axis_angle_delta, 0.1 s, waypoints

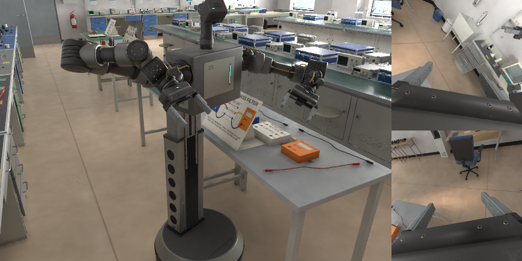R 412 -451 458, 82 8 -57, 6 -100 -6, 110. L 504 51 354, 14 -89 -44, -84 -35 43, 110. Base. Camera 1065 -1125 838, -63 65 -42, 72 69 -1

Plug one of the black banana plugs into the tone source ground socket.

right position: 0.2 0.2 0.0; rotation: -0.92 0.38 -0.06 0.1
left position: 0.1 0.2 0.0; rotation: -0.83 0.10 0.54 0.1
base: 0.0 0.0 4.0
